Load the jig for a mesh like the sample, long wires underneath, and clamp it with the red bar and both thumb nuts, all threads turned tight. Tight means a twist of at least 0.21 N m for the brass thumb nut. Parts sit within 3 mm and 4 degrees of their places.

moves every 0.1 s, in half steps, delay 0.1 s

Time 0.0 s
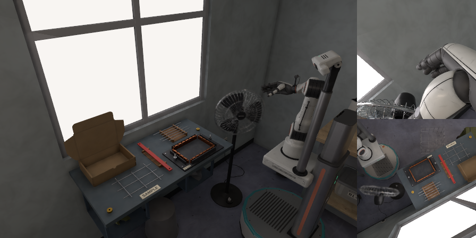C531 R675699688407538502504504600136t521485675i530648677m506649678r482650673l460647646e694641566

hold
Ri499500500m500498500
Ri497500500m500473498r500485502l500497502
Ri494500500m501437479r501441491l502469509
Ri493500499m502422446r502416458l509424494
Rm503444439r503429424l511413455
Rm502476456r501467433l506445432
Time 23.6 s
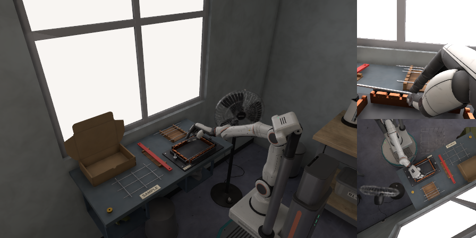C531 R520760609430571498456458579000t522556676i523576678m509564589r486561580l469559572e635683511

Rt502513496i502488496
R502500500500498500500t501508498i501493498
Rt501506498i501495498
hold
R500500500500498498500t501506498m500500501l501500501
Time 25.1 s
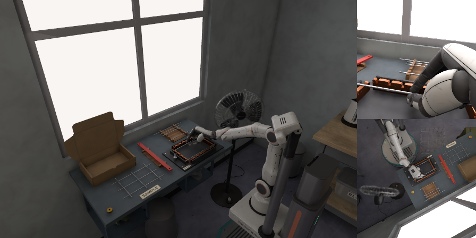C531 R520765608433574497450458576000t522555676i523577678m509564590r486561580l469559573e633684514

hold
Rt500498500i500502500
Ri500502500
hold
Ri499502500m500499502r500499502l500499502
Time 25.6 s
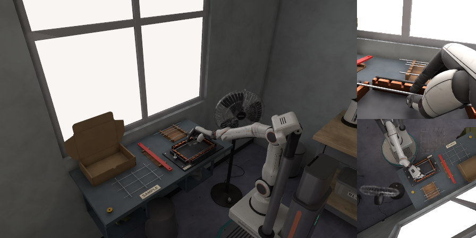C531 R521765608432574498451457576000t522553676i523579678m509564590r486561580l469559573e633684514

Rm500497505r500500505l500498505
Rt500499500m500499505r500497508l500498504
Ri500501500m499499510r500499504l501498508
Rr500496506
Rm500500507r500498505l501499506
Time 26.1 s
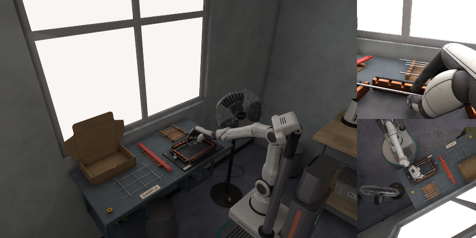C531 R521765608432574498451457576000t522552676i523581678m509561599r486559587l469556580e633684514

R500494500
R500486502m500500503r500500503
R497484505
R492490510
R489498512
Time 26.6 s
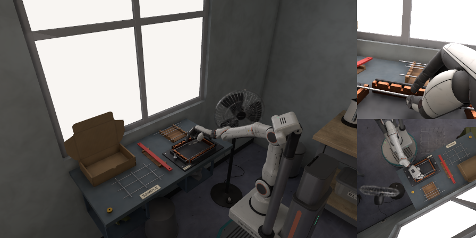C531 R520763609432574498451457576000t522552676i523581678m509561605r486557593l470556584e632684514

R491498512
R493486511
R494466509
R481460529496500499500
R460472559493500494500
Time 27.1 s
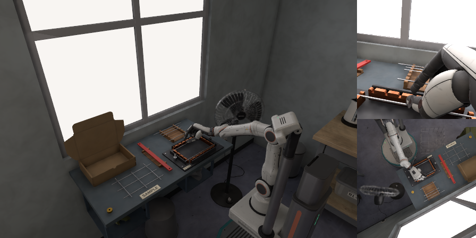C531 R517758613432574497450458576000t522552676i523581678m509561605r486557593l470556584e631684517

R445490582490502492500
R440500587489502493500
R439502591489502493500
R439500591490502492500
R439496589489502493500
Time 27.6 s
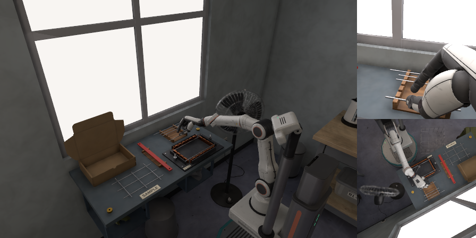C531 R501757635439578489447470580000t522552676i523581678m509561605r486557593l470556584e615691540

R442494585489502493500
R445494580491502494500
R451498571493502496500
R455500566495504497500
R463510555497504497500
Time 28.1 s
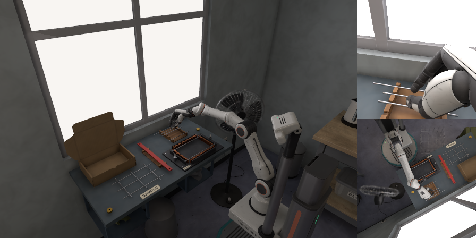C531 R486757656445581480445483582000t522552676i523581678m509561605r486557593l470556584e600709561

R470524541498502500500
R480524526
hold
R500496500
hold
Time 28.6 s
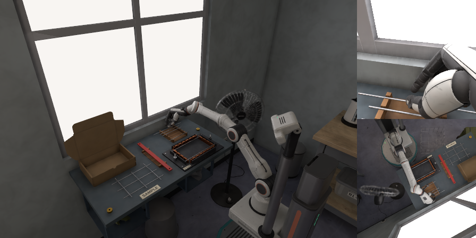C531 R480761664446581479446485583000t522552676i523581678m509561605r486557593l470556584e595717568

R502500498500500500500
R502508498
R505526497
R503534497
R502530498
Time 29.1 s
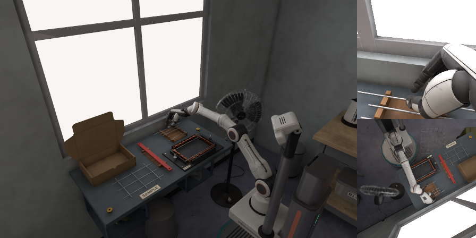C531 R481764664446582479446485583000t522552676i523581678m509561605r486557593l470556584e595717567

R502518498
R502506498498502500500t499498501
R502502498
R502502498500500500500t498496502
Rt497495501
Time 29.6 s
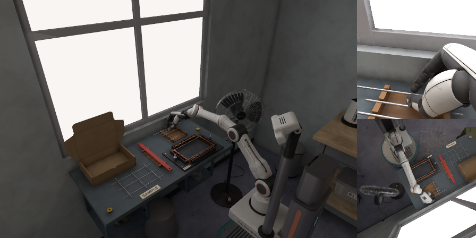C531 R481769664446581479447486584000t523554676i523581678m509561605r486557593l470556584e595717568

Rt497496501
R500500498t498497501i500495500
Rt498498501
Ri501495500
Rt499500500i500498500
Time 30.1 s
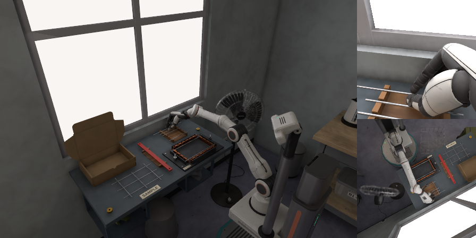C531 R481769664446581479447486583000t523554676i523578679m509561605r486557593l470556584e595717568

Rt499506498i501493497m500500498r500501499l501500499
Rt500511496i502488495m500500495r500500496l501500496
Rt501514495i503485494
Rt500511497i502488496m500500495r500500496l501501496
Rt500506499i501493498m500500496r500500496l501501496
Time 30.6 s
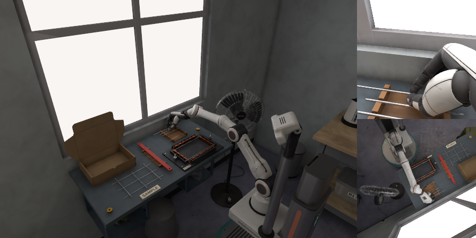C531 R481769664446581479447486583000t522556676i524577678m509561601r486556589l470556581e595717568

Rt500504499i501495498m500500496r500501496
R505484495i501494498m500500496r500501496l500501497
R508464492m500500496r500501496l500501497
R523448472502498500500t500506498m500500496l500501497
R542452448502498498500t501505498m500501496r499501497l500501497
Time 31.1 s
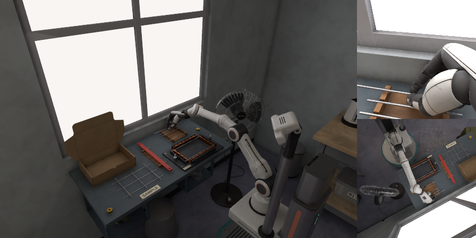C531 R482764663446581479446486583000t522555676i523577678m509562594r486557583l470558575e597713565

R555460428r499502498
R561470419501498496500t501507498i501493498m500501497
R562480417t501509497i501492497m500501498r500502499l500501499
R562486417t501510497i501491497r500502499
R560488415498498500500t501512496i501489496r500502498
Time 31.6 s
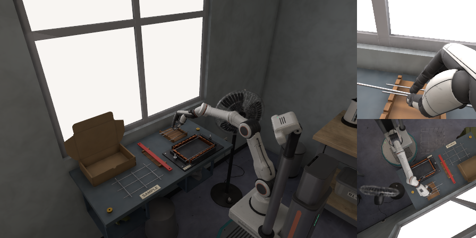C531 R495757645446582480446485583000t522555676i523576678m509563590r486559581l469559573e609696548

R560490413t501513496i502488496
R560492415498500500500t502514495m500500499
R562494415498500502500i502487495
R562498415498500502500
R560502415500500500500
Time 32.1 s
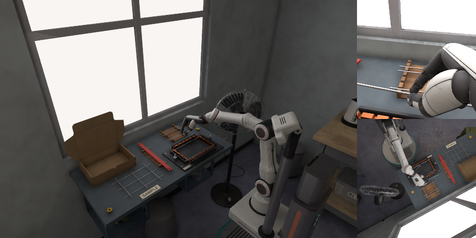C531 R513754620444581481448483584000t522556676i523576678m509564589r486561579l469559572e627685522

R560506415500500500500
R560514417500500502500
R550524431
R535532454
R517526479
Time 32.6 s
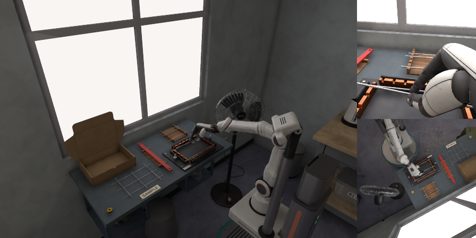C531 R527757601442580483450481585000t522556676i523576678m509564589r486561579l469559572e639684504

R506512493498498500500
R502502498t502512496i502489496
Rt501508498i501493498
Rt501505499i500496499
R500500500501498496500m500500501r499500500
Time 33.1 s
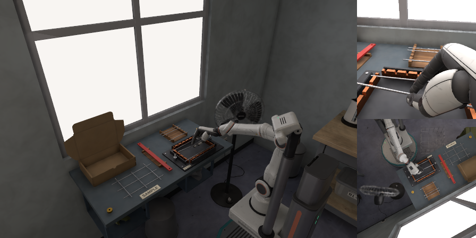C531 R530761598442580482449482584000t522556676i523577678m509564589r486561579l469559572e640684502

R498504500503496495500i501495498
R498510500503494495500t501506498i501494498r500500501
R500514500503494495500
R500514500503496497500
R500514500
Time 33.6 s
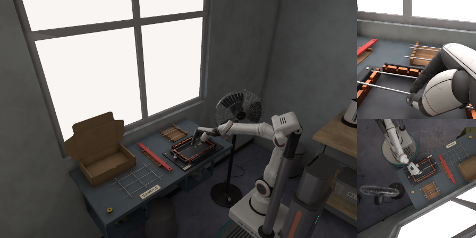C531 R529764598447583482445482582000t522556676i523577678m509564590r486561580l469559573e639684504

R502510500
R502504500
hold
hold
Rt501504499i501496499
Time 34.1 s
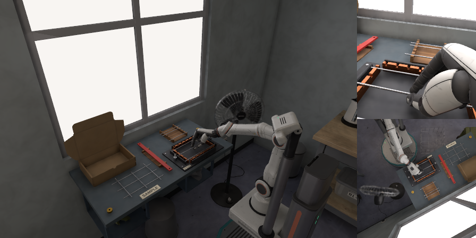C531 R529766598447583482445482581000t522556676i523577678m509564590r486561580l469559573e639684505

Rt500501500i500499500
Rt500499500i500501500
Rt500499500i500501500
Rt500498500i500502500
Ri499502500
hold
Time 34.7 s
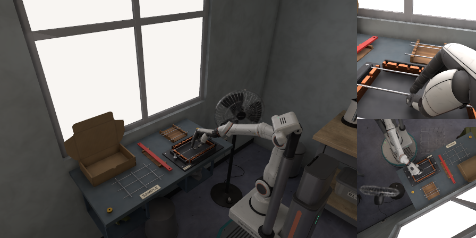C531 R529766598447583482445482581000t522554676i523578678m509564590r486561580l469559573e639684505

Ri500503500m500500503r500498505l500500503
Rt500499500i500502500m500496507r500499506l501497507
Ri500502500m500499506r500499504l500498504
Rt499499500m500499509r500496505l501497507
Rm500500507r500497505l501499506
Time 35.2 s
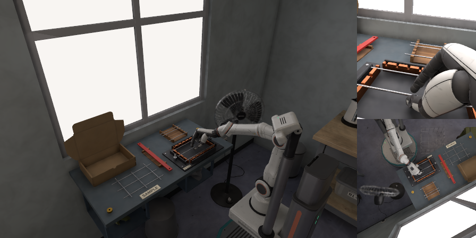C531 R529766598447583482445482581000t522552676i523581678m509562598r486558586l469557579e639684505

Rm500500507
Rr500500503
R500492500m500500502r500500503l500500501
R500472502
R493454513r500501502
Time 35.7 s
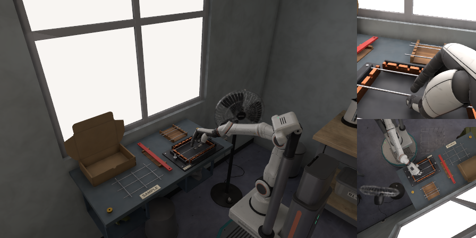C531 R529763598447583482445482581000t521552676i523581678m509562605r486556593l469556584e639684504

R476454542498500498500
R457464572497500497500
R447480589495500497500
R445488592494500499500
R444496594494502501500
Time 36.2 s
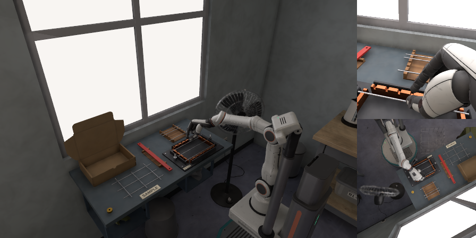C531 R518755616450584478444487582000t521552676i523581678m509562605r486557594l469556584e627685522

R444500594494504501500
R444500596496504499500
R445500592498502500500
R444500594498502502500
R445502592
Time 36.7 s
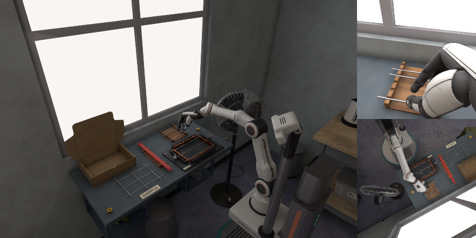C531 R502756642452583474444494583000t521552676i523581678m509562605r486557594l469556584e611695548

R448504587500504502500
R451508581500504502500
R461518563
R473528547501502504500
R487520524
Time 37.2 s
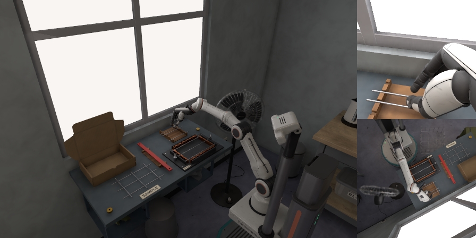C531 R490761661452583473445495583000t521552676i523582678m509562605r486557594l469556584e599714566

R496506509
hold
hold
R503516497500502500500
R503532497
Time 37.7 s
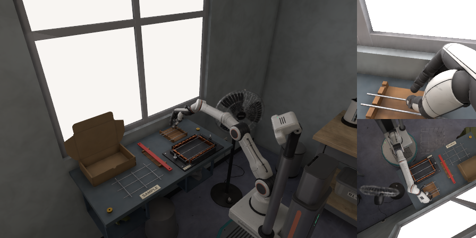C531 R490763663450583474446494584000t521552676i523582678m509562605r486557594l469556584e599714567

R501534496
R500524498
R502512498
hold
Rt499497501
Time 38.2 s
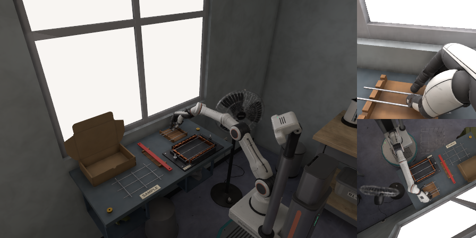C531 R490769662450583474446494584000t522554676i523582678m509562605r486557594l469556584e599714567

hold
Rt498496501
Rt498499501i500497500
Rt498503501i500495500
Rt499503501
Ri500498500
